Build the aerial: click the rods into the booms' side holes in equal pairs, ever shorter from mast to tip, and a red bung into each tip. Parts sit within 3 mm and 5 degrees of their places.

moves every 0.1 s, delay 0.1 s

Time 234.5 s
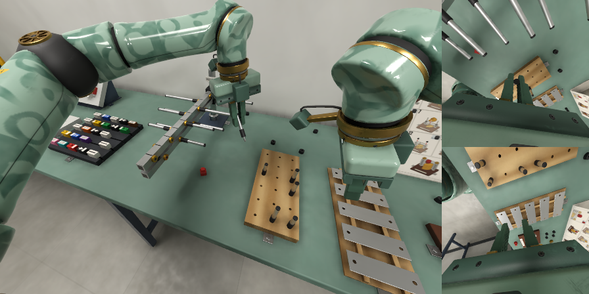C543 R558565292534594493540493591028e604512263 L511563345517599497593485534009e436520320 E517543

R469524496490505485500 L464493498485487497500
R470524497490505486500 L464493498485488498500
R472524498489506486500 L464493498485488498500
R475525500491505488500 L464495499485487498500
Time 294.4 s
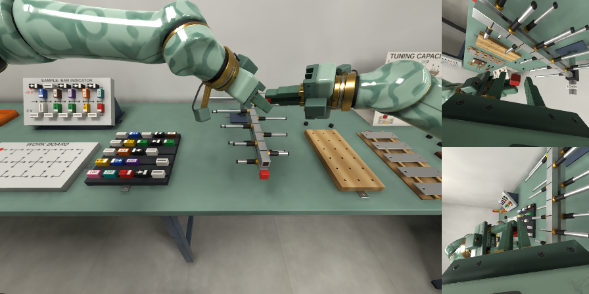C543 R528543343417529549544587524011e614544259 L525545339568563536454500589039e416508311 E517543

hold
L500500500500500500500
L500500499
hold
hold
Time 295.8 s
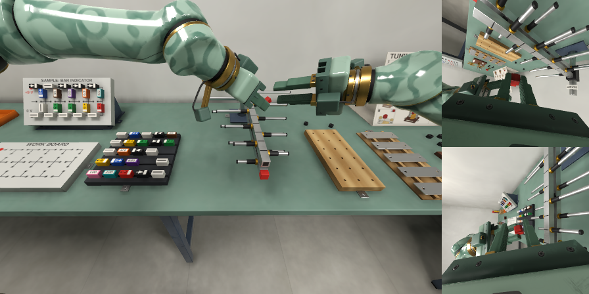C543 R534540342418530549545586522032e616543257 L525545339569564536454500589018e416508312 E517543

R505494497 L512500485494490502500e521484499
L513502479491486503500e527479497
L510504476490484504500
L506507476490483505500
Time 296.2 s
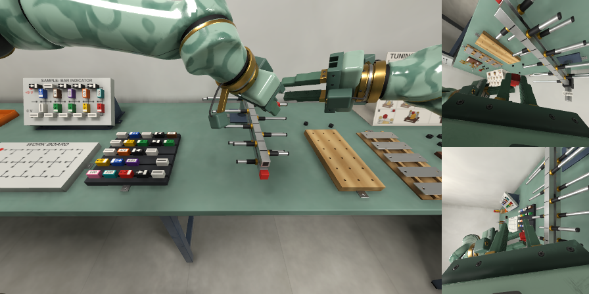C543 R536537341418529549544587524032e618542255 L530546334562568538443506582018e423502311 E517543

L503509476490483505500
L501509476491484505500
L499510476491483506500
L498511477492483506500
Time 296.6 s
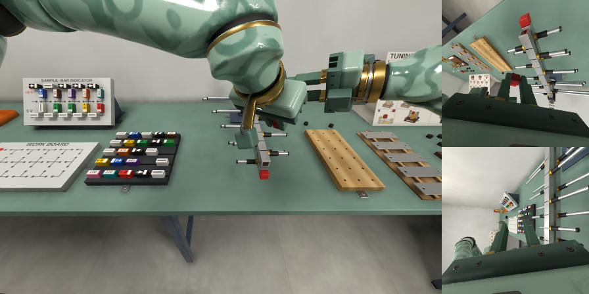C543 R536538341417529549544587523032e618542255 L531550323546579542422512562018e434496309 E517543

L497512478492483506500
L496513479492483506500
L495514480493483506500
L495515481493482507500
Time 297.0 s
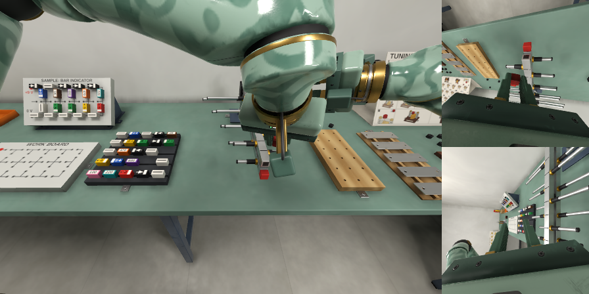C543 R536538341417529549544587523032e618542255 L530555314528587541408511539018e445492307 E517543

L495515482493482507500
L495516483494483506500
L494519485495482506500
L494519489496485506500
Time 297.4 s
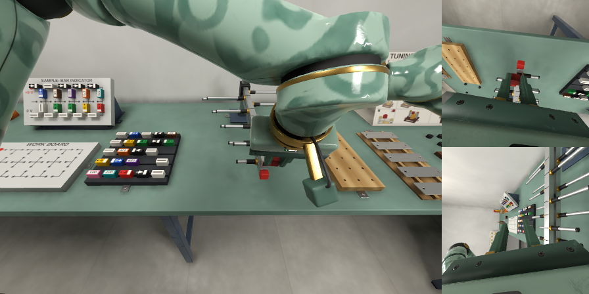C543 R536538341417529549544587523032e618542255 L528563306509592538401504513018e455491305 E517543

L496518494497491504500
L498513497499496501500
L498506499
L499501499500500500500
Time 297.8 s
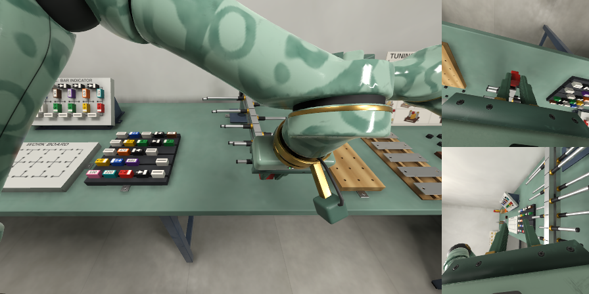C543 R536538341417529549544587523032e618542255 L526569304500594535400500500018e461494305 E517543

hold
hold
L500500502
L500500505
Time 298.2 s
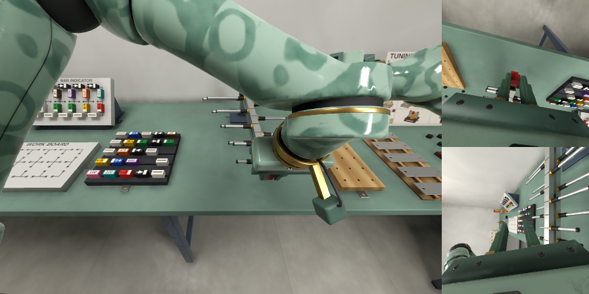C543 R536538341417529549544587523032e618542255 L526569304500594535400500500018e461494305 E517543

L500500510
L500499513
L500499513
L500500512
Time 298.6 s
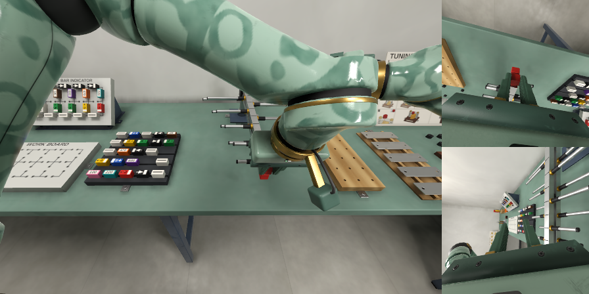C543 R536537341417529549544587524032e618542256 L526569308500594534400500500018e460495306 E517543

L500500514
L500500517
hold
L500501511
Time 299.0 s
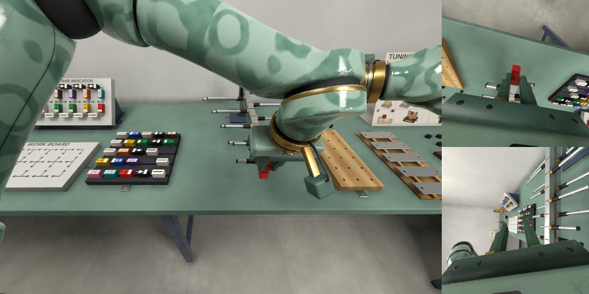C542 R536537342418529549544587524032e618543256 L526569311500595532400499501018e459496308 E517543

L500500505
L500500498
L500500497
hold
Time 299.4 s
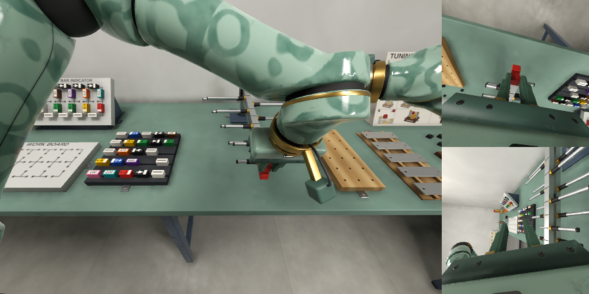C543 R536538341417529549544587523032e618542255 L526569310500594535400500500018e459496306 E517543

hold
hold
L500500498500500500521
hold
hold
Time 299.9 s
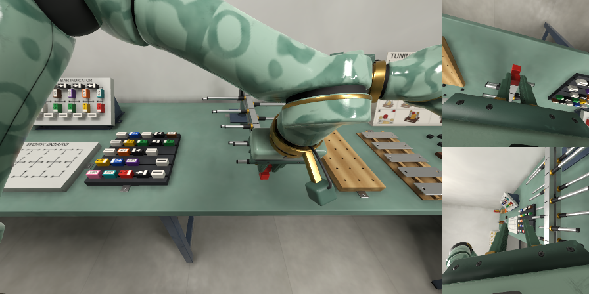C543 R536538341417529549544587523032e618542255 L526569310500594535400500500018e460495306 E517543

hold
L499498499
L500491496
L500482493
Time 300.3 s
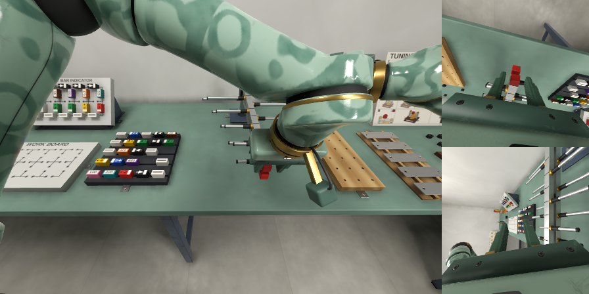C543 R536538341417529549544587523032e618542255 L526569309500594535400500500039e460495306 E517543

L501474489
L501470488e498482486
L501480492
hold
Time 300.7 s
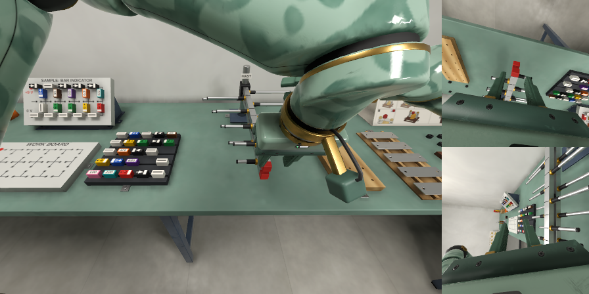C543 R536537341417529549544587524032e618542255 L527558305500594535400500501039e459490302 E517543

hold
hold
hold
hold
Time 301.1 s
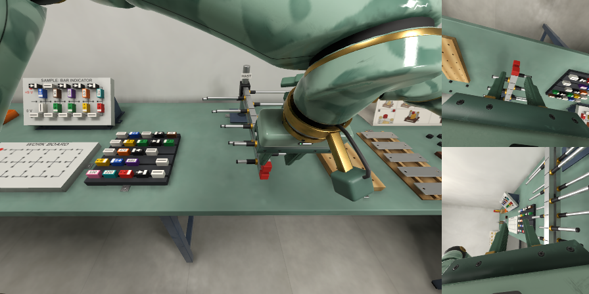C543 R536537341417529549544587523032e618542255 L527558305500594535400500500039e459489301 E517543

hold
hold
hold
hold
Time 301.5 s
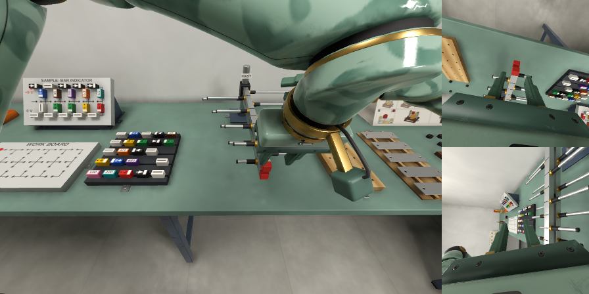C543 R536537341417529549544587523032e618542255 L527558305500594535400500500039e459489301 E517543

hold
